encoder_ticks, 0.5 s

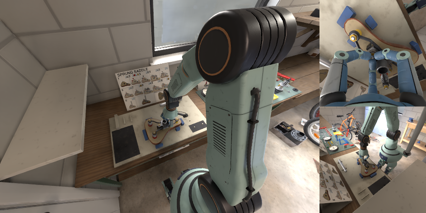R joints 2 18 127 0 28 -109, 367 -14 94, 0 0 -100, -30 95 0, 9, tips 0 -13 132, 11 6 133, -10 6 132. Torso joints 283. Base. Head -22 51. Camera 43 182 709, 59 -23 -77, -37 -93 0
2070,2251,3489,2047,2369,805,9,0,-13,132,11,6,133,-10,6,132,283,0,0,2048,1803,2626

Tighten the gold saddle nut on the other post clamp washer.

2070,2252,3489,2047,2368,805,0,0,-8,130,5,2,128,-4,2,128,283,0,0,2048,1804,2626
